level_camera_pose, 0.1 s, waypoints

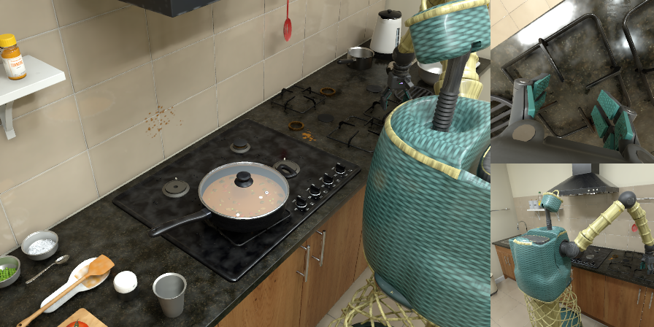R 629 1051 1888, 0 100 -1, -100 0 -7, 84. Base. Camera 1098, -1 58 81, 100 1 0
R657763722500600499400500493084 B500500500

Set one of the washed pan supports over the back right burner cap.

R657764722500600501400500494084
